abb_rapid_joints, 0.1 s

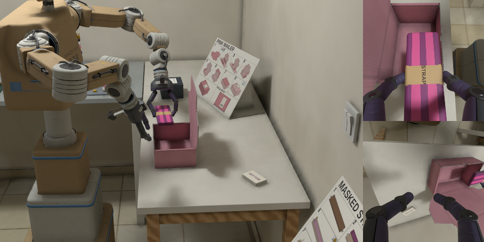R joints 92 64 -98 133 -55 -15 62, 360 -231 212, 33 38 -86, -11 93 36, 34, tips 0 -26 146, 0 25 147. L joints 78 38 -99 97 -46 3 152, 404 125 126, 6 -54 -84, -99 -12 0, 57, tips 0 38 146, 0 -36 146. Torso joints 587. Base. Camera 468 -1826 960, 0 91 -41, 100 -1 -1
T_ROB_R: MoveAbsJ [91.5,63.5,-98.2,133.4,-55.4,-14.6,62.0], vmax, fine, tool0;
T_ROB_R: g_MoveTo 34.3;
T_ROB_R: Set_thumb [0.0,-25.6,146.2];
T_ROB_R: Set_index [0.0,25.3,146.5];
T_ROB_L: MoveAbsJ [78.0,38.3,-98.7,96.6,-45.6,3.4,152.2], vmax, fine, tool0;
T_ROB_L: g_MoveTo 57.2;
T_ROB_L: Set_thumb [0.0,37.7,145.6];
T_ROB_L: Set_index [0.0,-36.0,146.2];
Set_torso [586.8];
Set_base [0.0,0.0,0.0];

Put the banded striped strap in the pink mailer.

T_ROB_R: MoveAbsJ [91.5,63.6,-98.2,133.4,-55.3,-14.6,61.9], vmax, fine, tool0;
T_ROB_R: g_MoveTo 34.6;
T_ROB_R: Set_thumb [0.0,-25.4,146.2];
T_ROB_L: MoveAbsJ [78.5,27.8,-100.2,87.7,-44.1,4.5,153.7], vmax, fine, tool0;
T_ROB_L: g_MoveTo 42.3;
T_ROB_L: Set_thumb [0.0,9.4,137.8];
T_ROB_L: Set_index [0.0,3.8,132.2];
Set_base [0.0,-0.1,0.0];
